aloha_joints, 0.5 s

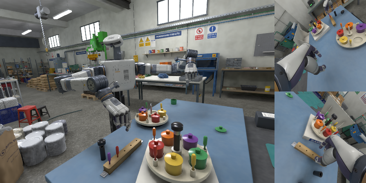R joints 83 43 -79 71 85 -57 -3, 707 -241 131, 0 1 -100, 86 50 1, 21, tips 15 22 124, 15 72 125, 6 43 74, -10 40 66, -21 39 60. L joints 79 60 -58 91 97 -78 -21, 581 299 240, 1 0 -100, -64 77 0, 20, tips 15 -22 124, 15 -72 125, 6 -43 74, -10 -40 66, -21 -39 60. Torso joints 694. Base. Camera 1217 -420 416, -87 44 -23, 47 88 -5
[1.386, 1.042, -1.005, 1.581, 1.701, -1.365, -0.362, 0.21, 0.015, -0.022, 0.124, 0.015, -0.072, 0.125, 0.006, -0.043, 0.074, -0.010, -0.040, 0.066, -0.021, -0.039, 0.060, 1.444, 0.743, -1.378, 1.243, 1.486, -0.989, -0.050, 0.21, 0.015, 0.022, 0.124, 0.015, 0.072, 0.125, 0.006, 0.043, 0.074, -0.010, 0.040, 0.066, -0.021, 0.039, 0.060, 0.694, 0.000, 0.000, 0.000]

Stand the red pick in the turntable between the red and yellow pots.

[1.385, 1.044, -1.005, 1.581, 1.702, -1.365, -0.362, 0.21, 0.015, -0.022, 0.124, 0.015, -0.071, 0.125, 0.006, -0.043, 0.075, -0.010, -0.040, 0.066, -0.021, -0.039, 0.060, 1.420, 0.639, -1.340, 0.911, 1.586, -0.989, -0.332, 0.21, 0.015, 0.021, 0.124, 0.015, 0.071, 0.125, 0.006, 0.044, 0.074, -0.010, 0.040, 0.066, -0.021, 0.039, 0.059, 0.693, 0.000, 0.000, 0.000]
